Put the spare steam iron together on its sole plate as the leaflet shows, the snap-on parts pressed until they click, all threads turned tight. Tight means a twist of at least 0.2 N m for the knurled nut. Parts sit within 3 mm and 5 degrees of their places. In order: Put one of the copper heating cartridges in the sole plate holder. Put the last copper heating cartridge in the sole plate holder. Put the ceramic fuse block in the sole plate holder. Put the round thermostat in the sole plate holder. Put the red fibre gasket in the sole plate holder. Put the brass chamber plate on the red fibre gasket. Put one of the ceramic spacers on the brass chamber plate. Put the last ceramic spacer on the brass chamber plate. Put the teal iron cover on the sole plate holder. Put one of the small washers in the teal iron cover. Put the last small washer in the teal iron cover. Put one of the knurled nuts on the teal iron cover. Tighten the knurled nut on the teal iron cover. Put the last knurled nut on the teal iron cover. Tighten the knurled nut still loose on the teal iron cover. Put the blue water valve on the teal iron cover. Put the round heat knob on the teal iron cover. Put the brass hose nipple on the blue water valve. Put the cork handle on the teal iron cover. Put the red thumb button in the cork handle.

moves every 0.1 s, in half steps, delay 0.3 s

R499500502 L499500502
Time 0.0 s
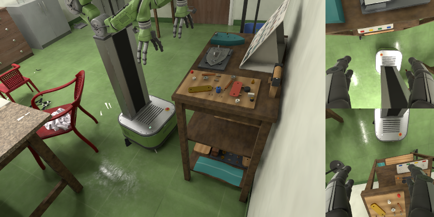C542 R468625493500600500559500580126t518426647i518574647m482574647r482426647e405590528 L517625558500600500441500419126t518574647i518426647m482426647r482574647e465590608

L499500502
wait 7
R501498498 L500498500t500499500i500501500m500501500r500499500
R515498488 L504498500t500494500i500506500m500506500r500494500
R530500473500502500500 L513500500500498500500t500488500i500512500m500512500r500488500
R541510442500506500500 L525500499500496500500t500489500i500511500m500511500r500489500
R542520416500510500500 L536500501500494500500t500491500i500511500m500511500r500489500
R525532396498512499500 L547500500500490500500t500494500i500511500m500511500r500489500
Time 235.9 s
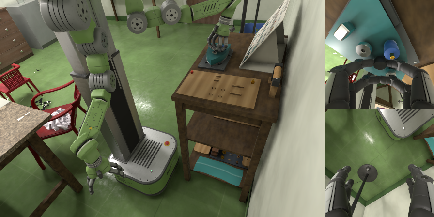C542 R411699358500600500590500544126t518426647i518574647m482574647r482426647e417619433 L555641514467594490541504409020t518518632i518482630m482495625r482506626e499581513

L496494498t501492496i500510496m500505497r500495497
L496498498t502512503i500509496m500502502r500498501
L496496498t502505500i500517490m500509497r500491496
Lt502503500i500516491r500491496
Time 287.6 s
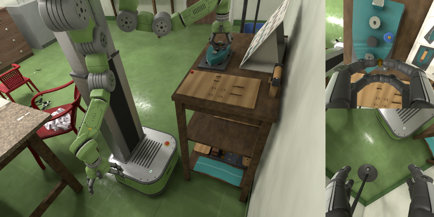C542 R410700358500600500590500543126t518426647i518574647m482574647r482426647e417618433 L562631503499600499596500472009t519512630i518488630m482495630r482506630e487592507

L506512510
hold
hold
hold
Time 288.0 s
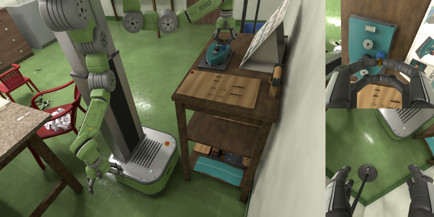C542 R411700358500600500590500543126t518426647i518574647m482574647r482426647e417618433 L568633512499600499596501472009t519512630i518488630m482495630r482506630e494590510

hold
hold
hold
L497500501503500499500
L497504501504500500500
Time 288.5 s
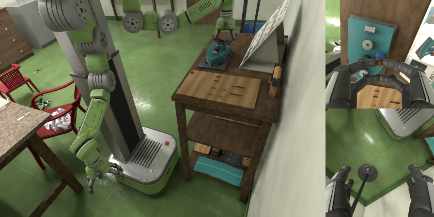C542 R410700358500600500590500543126t518426647i518574647m482574647r482426647e417618433 L568633512500600500596500472009t519512630i518488630m482495630r482506630e494591510

L498506499502500501500
L498508499
L497508501
L497508501
L497508501
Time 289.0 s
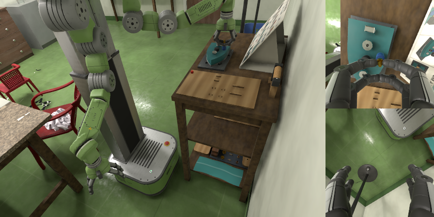C542 R410700358500600500590500543126t518426647i518574647m482574647r482426647e417618433 L568634512500600502596501472009t519512630i518488630m482495630r482506630e494592509

hold
L497500501
hold
hold
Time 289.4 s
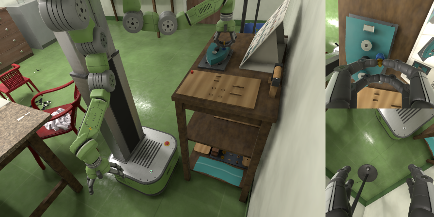C542 R410700358500600500590500543126t518426647i518574647m482574647r482426647e417618433 L568636512500600501596501472009t519512630i518488630m482495630r482506630e494593509

Lt500488493i500519488m500518487r500481487
Lt500483488i500525481m500524480r500475479
L497502501i500526481m500525480r500474479
Lt500482488
L499506502i500527480
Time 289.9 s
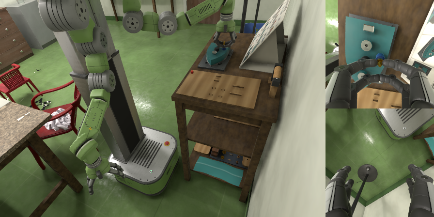C542 R410700358500600500590500543126t518426647i518574647m482574647r482426647e417618433 L568636512500600501596501472009t519512630i518488630m482495630r482505630e494593509

L499510502t499482488
L497514501
L497518501
L497522501
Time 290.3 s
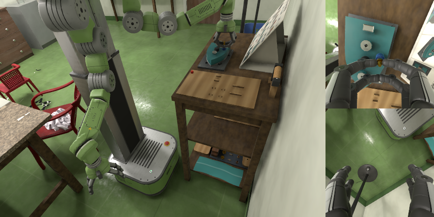C542 R410700358500600500590500543126t518426647i518574647m482574647r482426647e417618433 L568636512500600502596500472009t519512630i518487630m482495630r482505630e494593509

L497524501
L497524501i500527482
hold
L497510501
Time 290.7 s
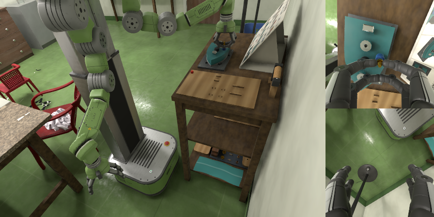C542 R410700358500600500590500543126t518426647i518574647m482574647r482426647e417618433 L568637512501600502596500472009t518512629i518487629m482495630r482505630e494594509

L497498501
L497492501
L497490501
Lt501482487i500527480
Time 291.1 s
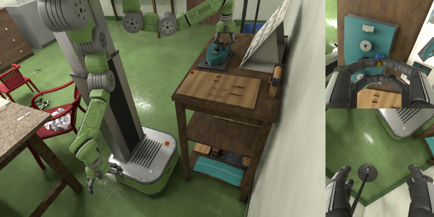C542 R410700358500600500590500543126t518426647i518574647m482574647r482426647e417618433 L568637512500600502596500472009t518512630i518487630m482495630r482505630e494594509

hold
L497492501
hold
Lt499486490i500522484m500520485r500479485
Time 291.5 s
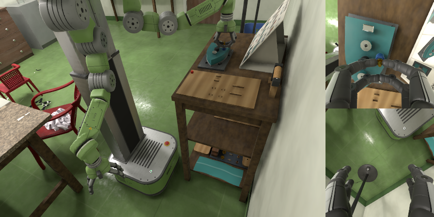C542 R411700358500600500590500543126t518426647i518574647m482574647r482426647e417618433 L568636512499600501596501472008t519512631i518488631m482495630r482505630e494593509

L497498501t499495497i500508496m500508496r500492496
L497500501t500501500i500499500m500500501r500500501
L497500501t500502500m500499500r500501500
L497498501t500502500i500498500m500499499r500501499
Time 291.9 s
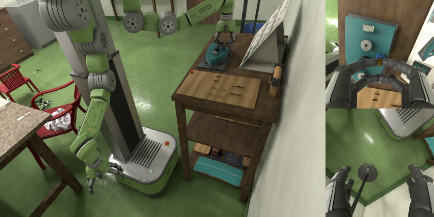C542 R411700358500600500590500543126t518426647i518574647m482574647r482426647e417618433 L568636512500600501596501472008t519512631i518488632m482495630r482505630e494593509

Lt500502500i500497500m500498499r500502499
Lt500504499i500495499m500494499r500506499
Lt500503499i500498499m500493500r500507500
Lt500500499i500500499r500506500
Li500502500m500496501
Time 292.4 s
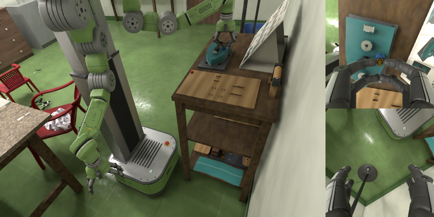C542 R410700358500600500590500543126t518426647i518574647m482574647r482426647e417618433 L568636512500600501596501472013t519514631i518486632m482493630r482508631e494593509

hold
L497490501t499504500i500496500m500494500r500506500
L497474501t499510501i500490500m500489500r500511500
L495466484499500497500i500490500m500490500
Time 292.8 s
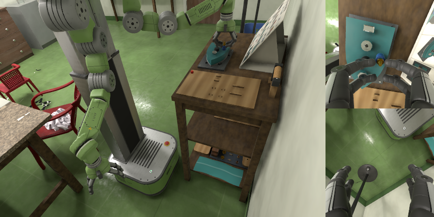C542 R410700358500600500590500543126t518426647i518574647m482574647r482426647e417618433 L568636512500600501596501472016t519516630i518484631m482486630r482514631e494593509

L487470451497502492500
L488480424496506487500t500502500r500503500
L496488408493506483500
L509494401493506483500
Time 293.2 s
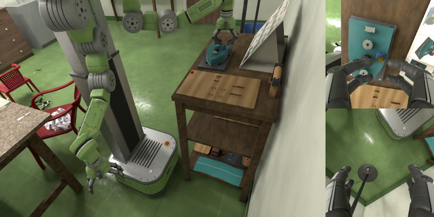C542 R411700358500600500590500543126t518426647i518574647m482574647r482426647e417618433 L568631511501600501596500472031t518524631i518477631m482477631r482523631e494591509

L519498402493506483500
L531502406491508482500
L538502409491508482500
L545502413491506482500
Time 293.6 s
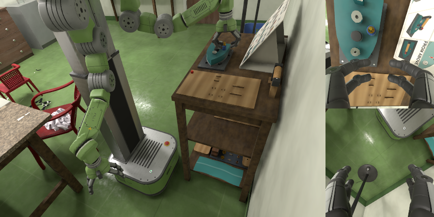C542 R410700358500600500590500543126t518426647i518574647m482574647r482426647e417618433 L568629492512599498594488468036t518526631i518474631m482474631r482526631e490595504

L550502416491506482500
L555502420490506481500
L559502425490506481500
L565502428490506481500
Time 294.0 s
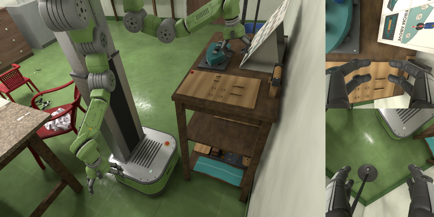C542 R411700358500600500590500543126t518426647i518574647m482574647r482426647e417618433 L577629472524597492590475464036t518526631i518474631m482474631r482526631e494599498

L570504430491506482500
L571506438491506482500
L568508443490506484500
L559508456491504486500
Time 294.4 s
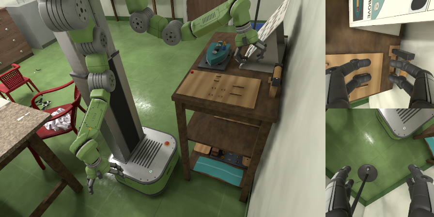C542 R410700358500600500590500543126t518426647i518574647m482574647r482426647e417618433 L590630455534593485585462462036t518526631i518474631m482474631r482526631e502599492

L544508471494502490500
L525506486
hold
hold
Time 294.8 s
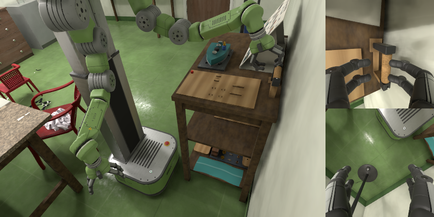C542 R410700358500600500590500543126t518426647i518574647m482574647r482426647e417618433 L604632442543588479579453461036t518526631i518474631m482474631r482526631e510597486

hold
hold
hold
L495492504t500498500i500501500m500501500r500499500
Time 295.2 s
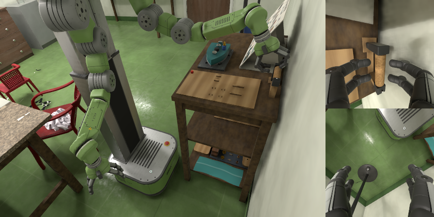C542 R410700358500600500590500543126t518426647i518574647m482574647r482426647e417618433 L608633440544587478578450461036t518526631i518474631m482474631r482526631e511596485

L490482506
L487472507
L485466508r500499500
L486462511
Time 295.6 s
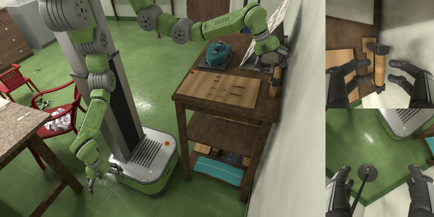C542 R410700358500600500590500543126t518426647i518574647m482574647r482426647e417618433 L607632441545587478578450462035t518525631i518474631m482475631r482526631e511596486

L488460510
L494458508
L501460507
L513464505
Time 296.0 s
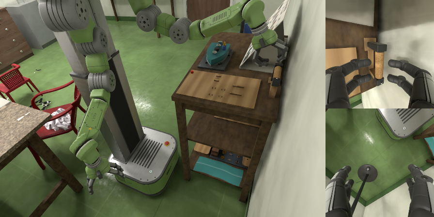C542 R410700358500600500590500543126t518426647i518574647m482574647r482426647e417618433 L605625442545586477578450462033t518524631i518475631m482475631r482525631e510596486

L523472503
L529490497
L529508492
L522524491
